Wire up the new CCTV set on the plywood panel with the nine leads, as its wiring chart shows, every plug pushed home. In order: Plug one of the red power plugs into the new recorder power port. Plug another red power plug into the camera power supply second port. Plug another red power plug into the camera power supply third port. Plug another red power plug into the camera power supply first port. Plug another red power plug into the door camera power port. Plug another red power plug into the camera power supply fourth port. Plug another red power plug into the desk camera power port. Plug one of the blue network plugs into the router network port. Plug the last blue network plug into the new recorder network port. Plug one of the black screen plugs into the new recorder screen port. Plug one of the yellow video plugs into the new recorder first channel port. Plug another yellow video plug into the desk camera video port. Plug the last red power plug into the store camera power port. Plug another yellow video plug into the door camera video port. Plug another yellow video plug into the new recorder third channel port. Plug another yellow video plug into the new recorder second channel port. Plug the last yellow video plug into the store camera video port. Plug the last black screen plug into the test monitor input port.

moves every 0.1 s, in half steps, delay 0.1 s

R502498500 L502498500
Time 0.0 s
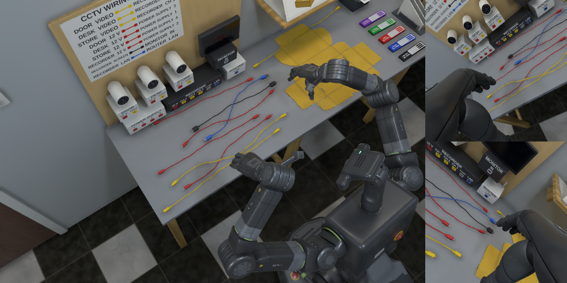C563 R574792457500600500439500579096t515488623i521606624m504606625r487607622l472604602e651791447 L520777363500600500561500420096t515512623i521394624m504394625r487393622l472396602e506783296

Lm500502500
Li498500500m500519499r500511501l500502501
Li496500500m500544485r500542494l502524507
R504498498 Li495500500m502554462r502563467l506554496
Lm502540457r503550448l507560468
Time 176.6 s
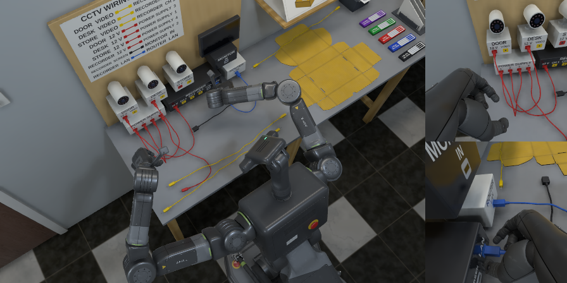C563 R493849502462571559590514541016t515525624i515569625m507543574r490540566l478539559e563796454 L435796386532588535574500433017t515475624i515430625m506457574r490460566l479461559e428803291

R530472449500492502500
R529474435502480500500
R525484432502470500500e548468502
R517492434502464500500
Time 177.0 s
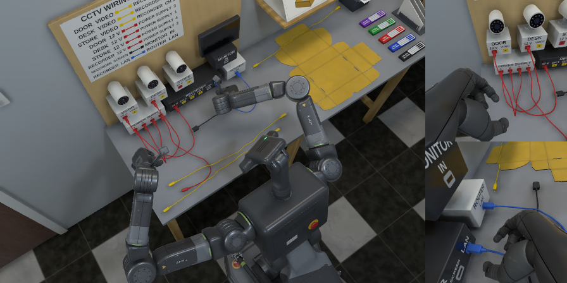C563 R498844491456571556586513550021t515521624i515572625m507543574r490540566l478539559e570791455 L435796386532588535574500433017t515475624i515430625m506457574r490460566l479461559e428803291

R509496441502462500500
R504500450504460500500
R499498458504460500500
R495498464504460500500
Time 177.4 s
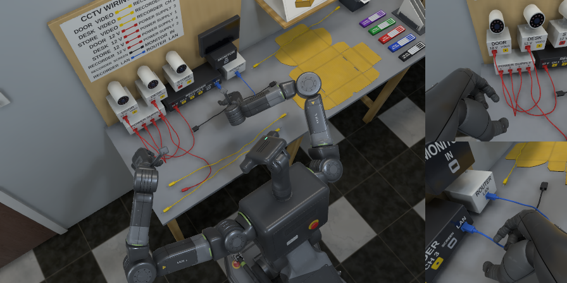C563 R499844479443569543569512572022t515521624i515572625m507543574r490540566l478539559e580787456 L435796386532588535574500433017t515475624i515430625m506457574r490460566l479461559e428803291

R490496471502460500500
R484496479502462500500
R481496483504462500500
R481498483504462500500
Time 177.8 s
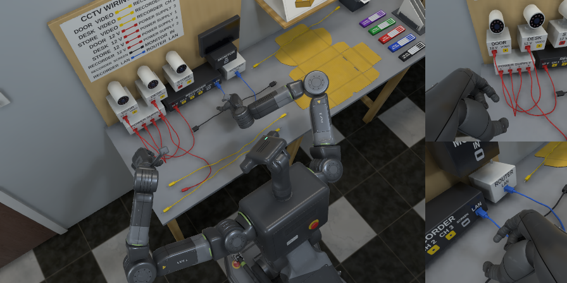C563 R495843473433569527546510588022t515521624i515572625m507543574r490540566l478539559e587787457 L435796386532588535574500433017t515475624i515430625m506457574r490460566l479461559e428803291

R481498483504460502500
R481498485502460502500e528506504
R483496485502460500500
R481496483504460500500
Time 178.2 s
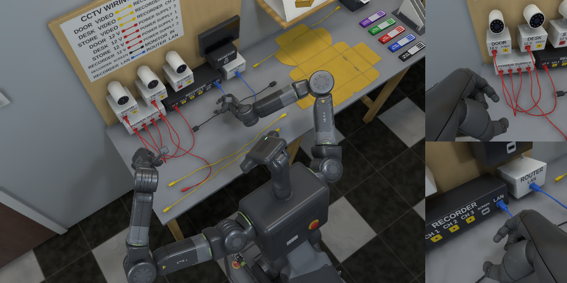C563 R490843469428569509519508598022t515521624i515572625m507543574r490540566l478539559e593788458 L435796386532588535574500433017t515475624i515430625m506457574r490460566l479461559e428803291

R481498483504462500500
R479498486504462502500
R479496486504460502500
R479496486504460500500
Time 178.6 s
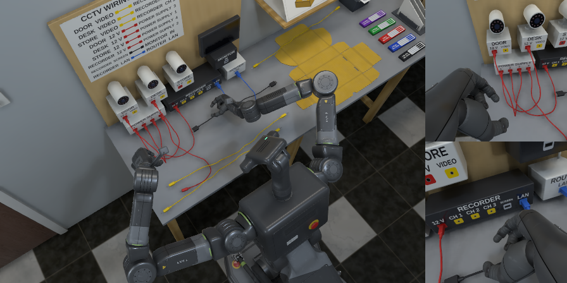C563 R485843465428569490491504599022t515521624i515572625m507543574r490540566l478539559e597790459 L435796386532588535574500433017t515475624i515430625m506457574r490460566l479461559e428803291

R479496484502460500500e504500500
R479496484502462502500e498496498
R479496484504462502500e494490496
R479498484504462500500
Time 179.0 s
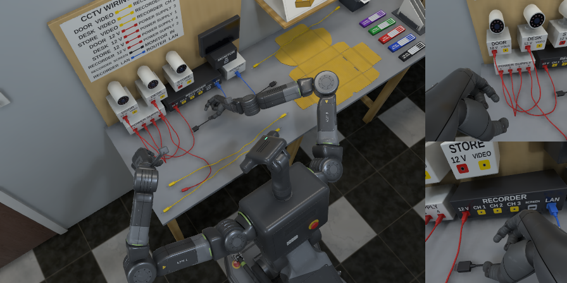C563 R480843461434569472463502593022t515521624i515572625m507543574r490540566l478539559e598791459 L435796386532588535574500433017t515475624i515430625m506457574r490460566l479461559e428803291

R481498485504464500500
R483498487502468500500
R487506491502478502500e484498499
R494524494502488502500e493528513
